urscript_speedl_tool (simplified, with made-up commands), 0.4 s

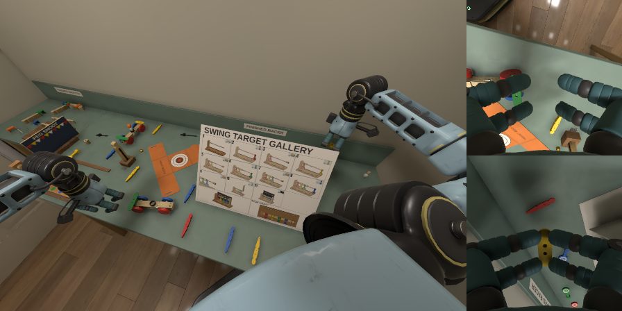R 358 453 424, 1 100 1, -63 1 -78, 6, tips 19 -11 108, 19 12 108, -19 12 108, -19 -10 108. L -414 531 224, 0 100 0, -100 0 5, 26, tips 19 21 109, 19 -21 109, -19 -21 109, -19 21 109. Base. Head -32 50. Camera 619, 0 77 64, 100 0 0

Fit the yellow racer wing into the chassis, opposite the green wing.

right: speedl(in_tool([-0.183, 0.084, -0.153, -0.01, 0.02, -0.74]), a=5)
right: rq_move(255)
right: set_thumb([0.000, 0.000, 0.000])
right: set_index([0.000, 0.000, 0.000])
right: set_middle([0.000, 0.000, 0.000])
right: set_ring([0.000, 0.000, 0.000])
left: speedl(in_tool([0.000, 0.000, 0.000, 0.00, 0.00, 0.00]), a=5)
left: rq_move(196)
left: set_thumb([0.000, 0.000, 0.000])
left: set_index([0.000, 0.000, 0.000])
left: set_middle([0.000, 0.000, 0.000])
left: set_ring([0.000, 0.000, 0.000])
set_base([0.000, 0.000, 0.000])
set_head([0.00, 0.00])
